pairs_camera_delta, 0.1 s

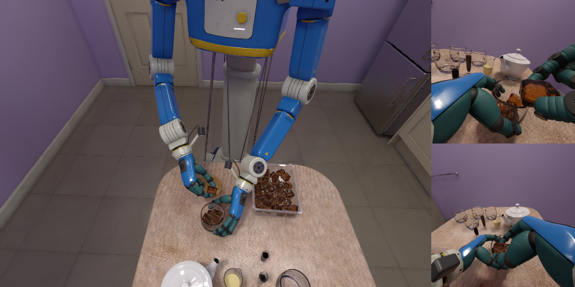R -16 148 692, 70 60 40, -24 72 -65, 11, tips 15 30 124, 16 68 126, 6 44 70. L -5 253 722, -77 55 33, -22 -71 66, 77, tips 15 -1 124, 21 -93 126, 4 -93 125. Base. Camera 740, 0 -68 -73

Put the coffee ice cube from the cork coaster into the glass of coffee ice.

R: position x=+5 y=+35 z=-19 rotation rx=+0.1 ry=+1.0 rz=+1.8 grip=-3 thumb thumb_x=+0 thumb_y=+2 thumb_z=+0 index index_x=+0 index_y=-2 index_z=-1 middle middle_x=+0 middle_y=+0 middle_z=+0 | L: position x=+0 y=+0 z=+0 rotation rx=+0.0 ry=+0.0 rz=+0.0 grip=-14 thumb thumb_x=+0 thumb_y=-11 thumb_z=+1 index index_x=+0 index_y=+7 index_z=+1 middle middle_x=+0 middle_y=+4 middle_z=+0
